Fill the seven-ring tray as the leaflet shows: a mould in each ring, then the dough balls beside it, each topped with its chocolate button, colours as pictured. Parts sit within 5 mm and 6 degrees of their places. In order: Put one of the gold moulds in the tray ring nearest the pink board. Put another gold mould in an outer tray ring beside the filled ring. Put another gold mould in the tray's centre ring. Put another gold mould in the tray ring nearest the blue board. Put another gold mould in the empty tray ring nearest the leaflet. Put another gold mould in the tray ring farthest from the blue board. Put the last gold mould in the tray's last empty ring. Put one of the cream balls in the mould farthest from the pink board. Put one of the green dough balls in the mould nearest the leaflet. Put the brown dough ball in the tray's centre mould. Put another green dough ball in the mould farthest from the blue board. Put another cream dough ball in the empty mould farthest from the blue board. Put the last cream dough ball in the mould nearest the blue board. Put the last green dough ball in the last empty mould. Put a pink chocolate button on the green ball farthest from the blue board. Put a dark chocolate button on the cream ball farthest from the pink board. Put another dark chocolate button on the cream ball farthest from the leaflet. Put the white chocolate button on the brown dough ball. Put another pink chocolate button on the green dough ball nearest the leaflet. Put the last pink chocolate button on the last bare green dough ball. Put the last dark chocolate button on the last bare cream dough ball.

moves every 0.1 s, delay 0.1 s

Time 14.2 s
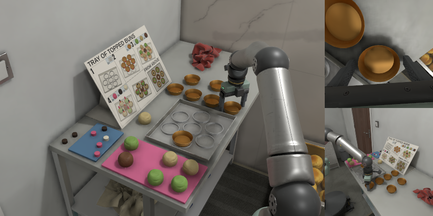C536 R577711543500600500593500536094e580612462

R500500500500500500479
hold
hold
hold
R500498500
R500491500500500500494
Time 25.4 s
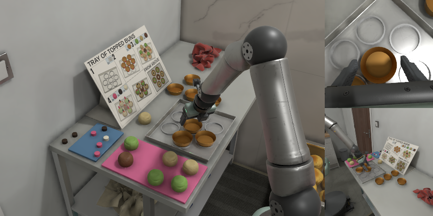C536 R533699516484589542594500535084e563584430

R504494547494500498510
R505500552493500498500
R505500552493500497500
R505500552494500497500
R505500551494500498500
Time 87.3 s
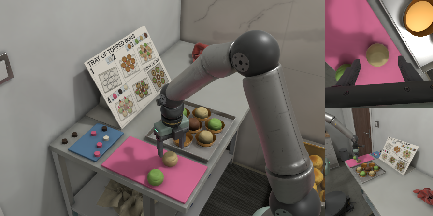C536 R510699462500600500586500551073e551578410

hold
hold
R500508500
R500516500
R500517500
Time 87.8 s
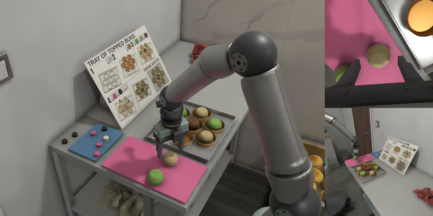C536 R510702462500600500586500551073e550580412

R500513500e490505504
R500508500
R500504500
R500501500
hold
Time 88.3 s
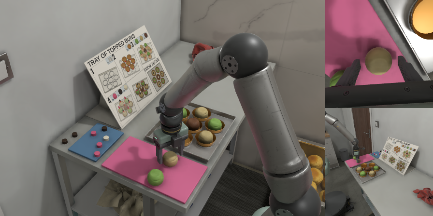C536 R510706462500600500586500551073e547581413

R500500500500500500469
hold
R500500500
hold
R500496500
R500490500
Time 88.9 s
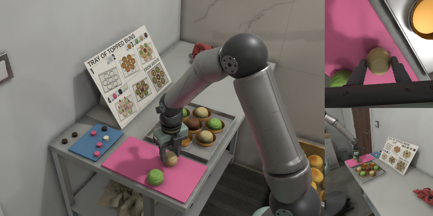C536 R510706462500600500586500551046e547581413

R500485509
R501484525
R501488538
R502495545
R502499548
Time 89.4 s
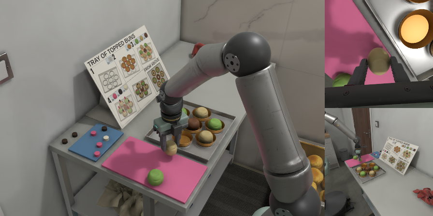C536 R510699474500600500586500551044e548583418

R502500549
R501500547
R501500546
R501500542
R501500535
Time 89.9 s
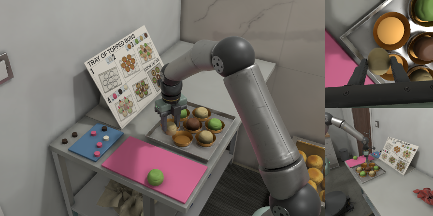C536 R511699500500600500586500551044e544593433

R501501524
R501503514
R500503507
hold
hold
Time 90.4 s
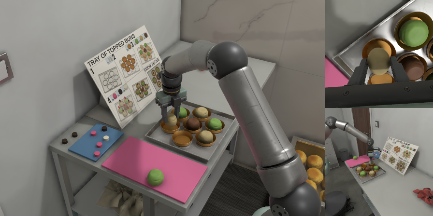C536 R511700510500600500586500551044e544598438

hold
R500505500
R500510500
R500512500
R500510500
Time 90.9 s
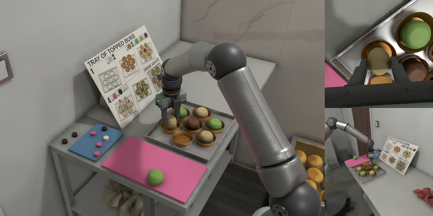C536 R511704510500600500586500551044e543599439

R500508500
R500505500
hold
R500500500500500500529
hold
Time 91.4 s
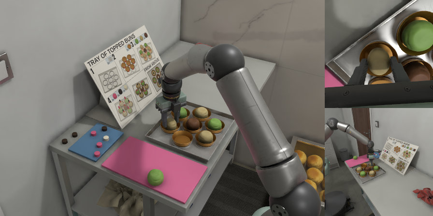C536 R511706510500600500586500551053e543600440

hold
hold
R500499500
R500492498
R499485492
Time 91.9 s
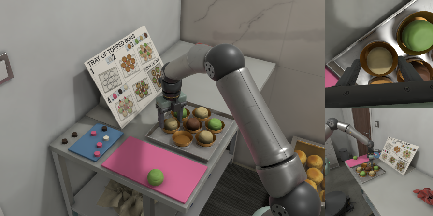C536 R511705510500600500586500551073e543599439

R498482475
R498483458
R498488449
R497495446
R496499445
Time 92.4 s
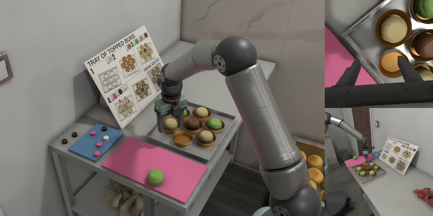C536 R510698488499600500586500551073e546586423

R496500444
R494500444
R491499445
R487500447
R483500450
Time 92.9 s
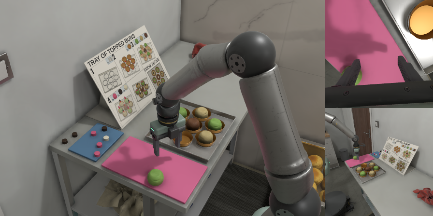C536 R506698457499600501586500551073e550578407

R480500457
R481500466
R487502478
R493503488
R496503495
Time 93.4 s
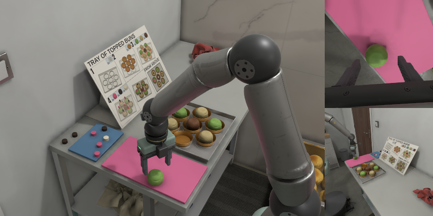C536 R498698441500600500586500551073e549576401

hold
R500500500
hold
R500501500
R500508500
R500515501
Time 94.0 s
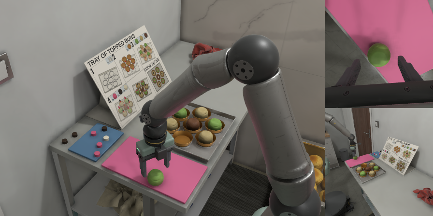C536 R498700440500600500586500551073e548577401

R500516501
R500514500
R500509499
R500504500
hold
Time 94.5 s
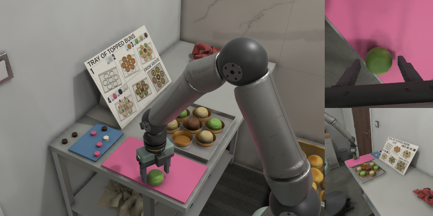C536 R498706441500600500586500551073e544579404

R500500500
R500500500500500500469
hold
hold
hold
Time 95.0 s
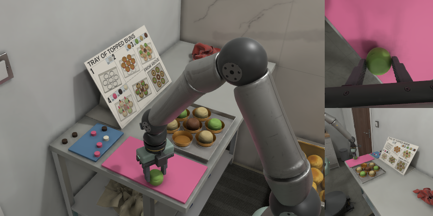C536 R498706441500600500586500551047e544579404

R500499500
R502493502
R504486507
R511485521500500500497
R517487536
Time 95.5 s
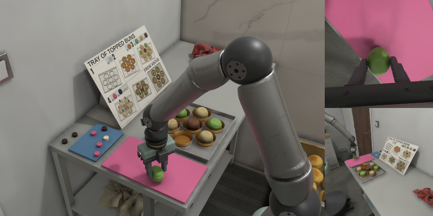C536 R500702445500600500586500551044e547578404

R522491544
R523496546
R523499547
R523499548
R524500547
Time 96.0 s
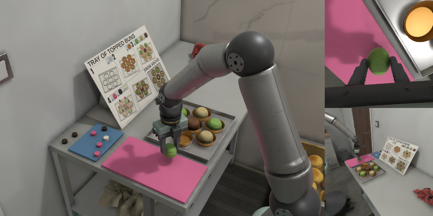C536 R512699471500600500586500551044e550580415

R523500545
R519500539
R516500531
R511502520
R506503512
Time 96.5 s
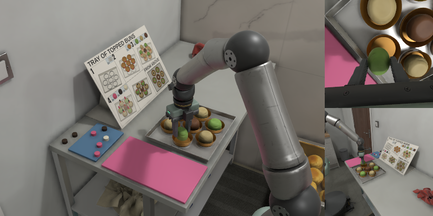C536 R522700490500600500586501551044e551585425

R502502505
hold
hold
R499500500
R499501500
R499505500
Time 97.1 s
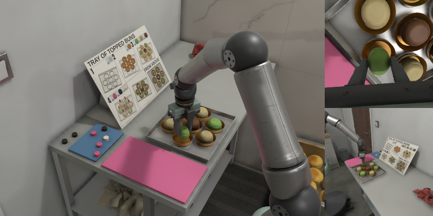C536 R522700491500600500586500551044e551586426

R499510500
R500512501
R500510500
R500507500
R500505500
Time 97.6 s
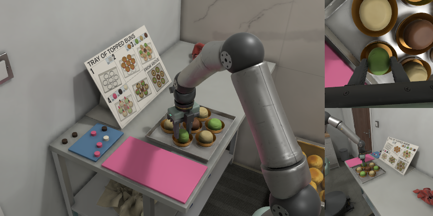C536 R522705491500600500586500551044e549588429

hold
R500500500500500500530
hold
hold
hold
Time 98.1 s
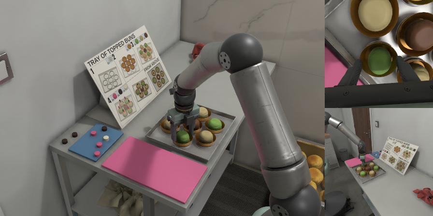C536 R522706491500600500586500551074e549588429

R500499500
R499493500
R497486499
R484481496500501500500
R470480492500502500492
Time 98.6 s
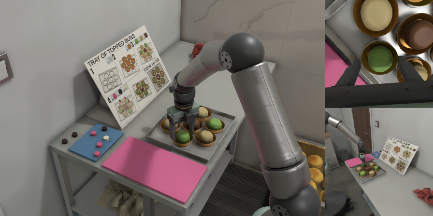C536 R520702491500600500586500551074e549586426

R459487489500503500500
R454495488500503500482
R451500488500503500500
R451500487500503500488
R451500487500503500500
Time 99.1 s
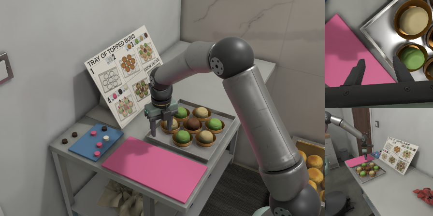C536 R497697484500600500589500546042e539589422

R451500488500503500493
R451500487500503500500
R451500487500503500500
R451501487500503501500
R452501488500503501500
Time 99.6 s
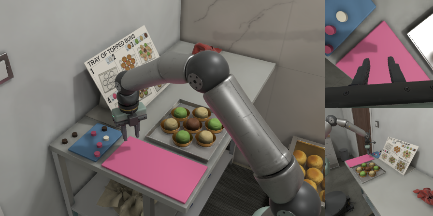C536 R469697477500600500591500541035e525598420

R452500488500503500500
R454501488500503500500
R464508491
R475514494500502501500
R486515497
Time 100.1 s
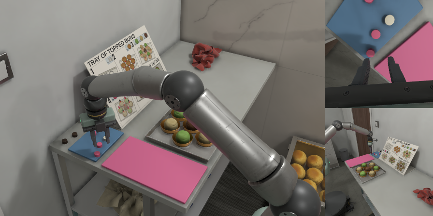C536 R446699471500600500593500536035e513611420

R495511498
R499506499
hold
hold
hold
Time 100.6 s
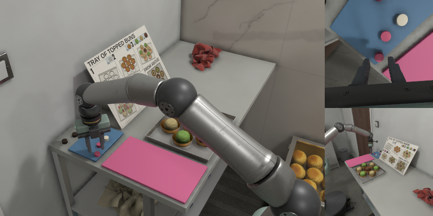C536 R444704470500600500594500535035e512613420

R501507501
R501514501
R501516501
R500513500
R500508500
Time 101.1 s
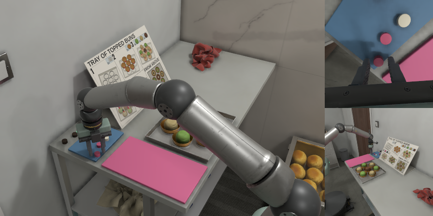C536 R444710470500600500594500535035e511615421

R500503500
hold
R500500500500500500482
hold
hold
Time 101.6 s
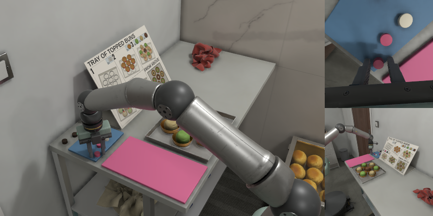C536 R444710470500600500594500535020e511616421

hold
R500498500
R501491501500500500495
R504483502
R517475506
R532472511
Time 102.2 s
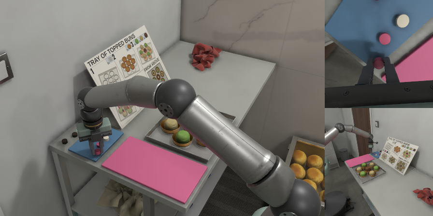C536 R446705471500600500594500535020e514611420

R544478515
R550489517
R552496518
R552498519
R552500519
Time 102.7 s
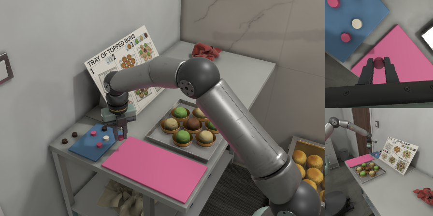C536 R471697480499600500594501535020e529597422

R552500518
R552500518
R552500518
R552500519
R552499519
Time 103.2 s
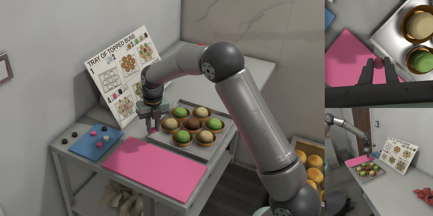C536 R500697491499600500594501535020e542590426

R553500518
R552500518
R552500518e517497507
R552500518
R552500518
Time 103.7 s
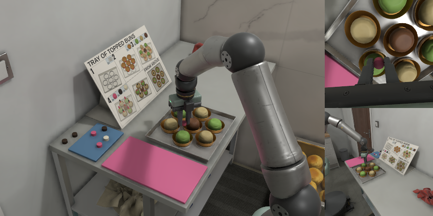C536 R532697502499600500594501535020e553587431

R551500518
R545500516
R537501513
R525502509
R513503505
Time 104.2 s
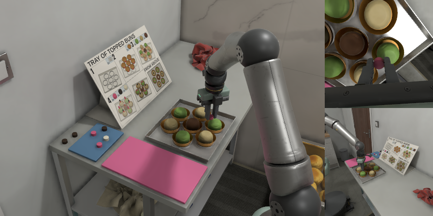C536 R553698510500600500594501535020e562588436

R505502502
hold
hold
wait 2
R499504500
R498508500
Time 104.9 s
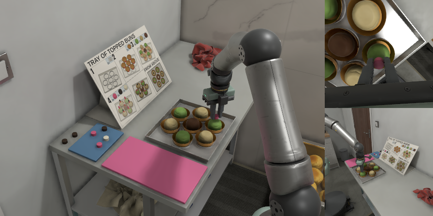C536 R555698511500600500594500535020e562589437

R499508500
R500506500
R500504500
R500502500500500500510
hold
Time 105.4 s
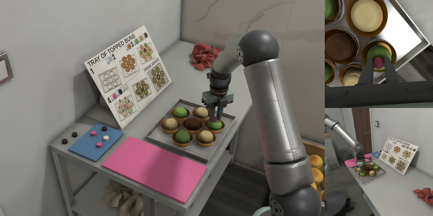C536 R555702511500600500594500535020e561590438

hold
hold
R500499499
R500491500
R497483500
R481484499502499500500
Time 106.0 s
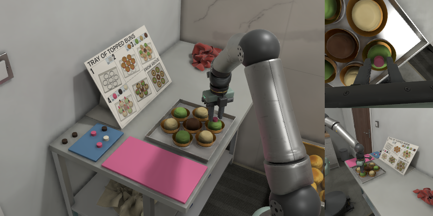C536 R554698511500600500594500535030e562588436

R462490498504498501500
R449495497505498502500
R446499497505498502500
R445501496505498502500
R444500497505498502505
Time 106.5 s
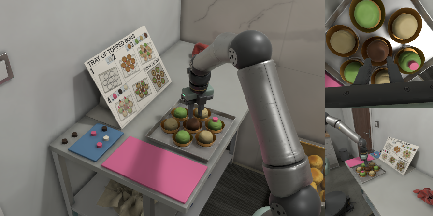C536 R528695509497600508592500539030e553588431

R444499497505498503500
R444500497506498503500
R445501496506498502500
R444500496505498502500
R445500497505498503500
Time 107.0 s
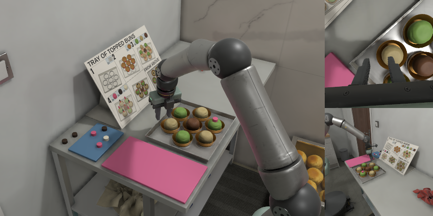C536 R494695506491598519591500542035e540592428

R445500497505498503500
R445500496505498503500
R445500497506498503500
R444500497506498503500
R444500496505498503500
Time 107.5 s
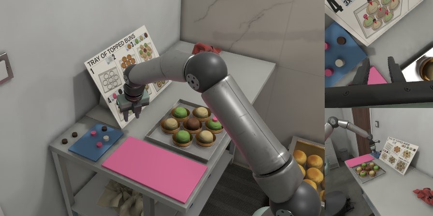C536 R466695504486595527589500545035e526601425

R445500497505498503500
R445500497505498503500
R444500497505498503500
R444500497506498503500
R445501497506498503500
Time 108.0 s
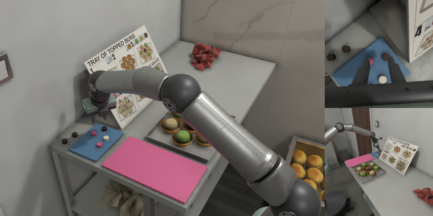C536 R436695502480591535587500548035e512616423

R448504497505498503500
R459514498504498502500
R471522498503498502500
R485521499
R495515500
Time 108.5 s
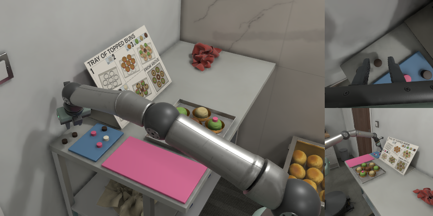C536 R416704501476588540586500551035e503637425

hold
R500502500
hold
hold
R500507501
R500515501
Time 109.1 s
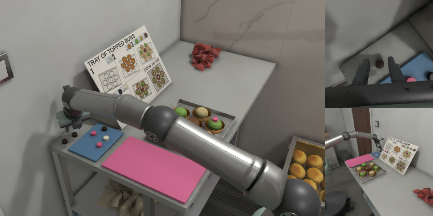C536 R416706501476588540586500551035e502638425

R501517500
R501513500
R500507500
hold
R500501500
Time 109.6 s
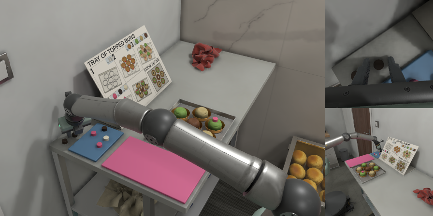C536 R416712501476588540586500551035e502640425

R500501500500500500482
hold
hold
hold
R500498500
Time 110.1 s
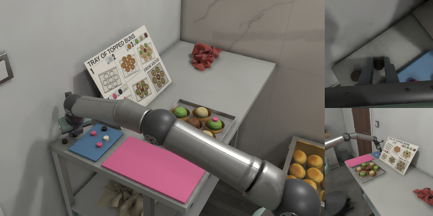C536 R416712501476588540586500551020e502641425

R500492500500500500496
R503483500
R512472500500501500500
R523466501
R537471501500501500500
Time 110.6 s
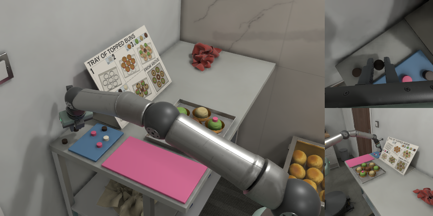C536 R421701501476588541586500550020e505628423

R547483501500502499500
R551492502500502499500
R552498503499502500500
R553500505499502500500
R552500507500502499500
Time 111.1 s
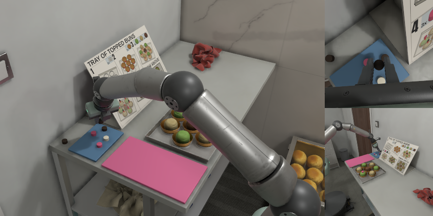C536 R452696503477588541588501547020e519605420

R551500509500502499500
R551500511500503500500
R551500512
R551500513500502499500
R550500515499502499500
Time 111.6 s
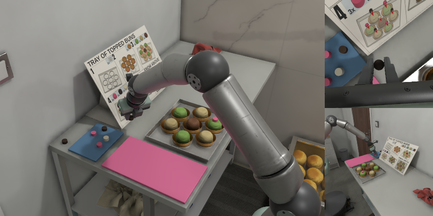C536 R480696510480588542590500544020e532594422

R549500515499502500500
R550500516500502500500
R550500516500502500500
R550500516500502500500
R550500516500502500500
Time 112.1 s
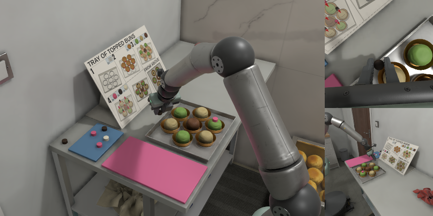C536 R505696518481588543591500541020e548589429

R550500515500502500500
R550500515500502500500
R550500515500502500500
R547500515500502500500
R542500513500502500500
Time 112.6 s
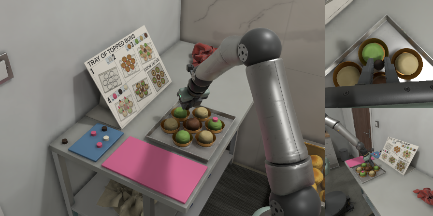C536 R534696528483588544593500537020e564587435

R534500511500502500500
R522502507
R512504504
R505503501
hold
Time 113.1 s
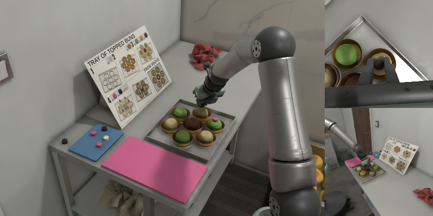C536 R543697531483588544593500536020e571587438

R500500500
hold
R500501500
R500504499
R499507499
R499508500
R500507500
